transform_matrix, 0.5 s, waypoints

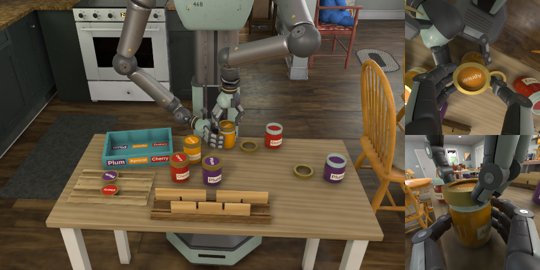R 241 61 842, 52 85 -8, 85 -53 -1, 64, tips 0 -43 145, 23 38 146, 0 39 147, -23 39 146. L 239 63 906, 1 -3 -100, -35 93 -4, 64, tips 0 40 144, 23 -35 146, 0 -42 146, -23 -35 146. Base. Camera 1536 79 1703, -83 -8 -55, -8 100 -2
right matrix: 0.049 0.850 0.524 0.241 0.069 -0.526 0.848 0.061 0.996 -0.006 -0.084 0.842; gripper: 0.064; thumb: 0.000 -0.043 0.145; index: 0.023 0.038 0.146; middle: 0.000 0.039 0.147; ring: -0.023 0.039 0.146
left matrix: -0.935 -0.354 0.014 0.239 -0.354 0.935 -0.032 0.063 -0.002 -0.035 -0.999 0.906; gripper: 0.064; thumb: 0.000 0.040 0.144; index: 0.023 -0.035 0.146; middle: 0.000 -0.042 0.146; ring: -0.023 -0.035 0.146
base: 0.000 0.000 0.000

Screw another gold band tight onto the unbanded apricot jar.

right matrix: 0.048 0.851 0.523 0.241 0.068 -0.525 0.848 0.060 0.997 -0.005 -0.083 0.842; gripper: 0.049; thumb: 0.000 -0.006 0.134; index: 0.023 0.016 0.142; middle: 0.000 0.018 0.143; ring: -0.023 0.017 0.142
left matrix: -0.767 0.641 -0.029 0.240 0.642 0.766 -0.027 0.064 0.005 -0.039 -0.999 0.904; gripper: 0.049; thumb: 0.000 0.002 0.132; index: 0.023 -0.014 0.142; middle: 0.000 -0.017 0.142; ring: -0.023 -0.015 0.142
